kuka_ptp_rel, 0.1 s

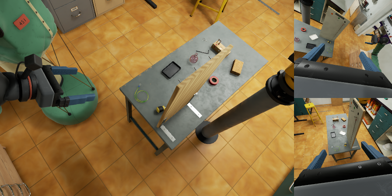R joints 48 70 -9 132 -85 74 0, 596 -321 557, 60 56 -57, 76 -62 19, 110. L joints 76 53 -17 125 -77 87 43, 565 242 714, 48 -71 -52, -61 -69 38, 110. Torso joints 650. Camera 810 -513 1022, -4 40 -92, 96 26 7

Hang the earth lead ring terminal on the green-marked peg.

R: PTP_REL {A1 -1.51, A2 -1.38, A3 -0.75, A4 0.37, A5 -1.15, A6 -0.53, A7 -0.71}
L: PTP_REL {A1 0.15, A2 -0.05, A3 -0.05, A4 -0.08, A5 0.02, A6 0.07, A7 0.03}
SET_torso({t1 -1.0})
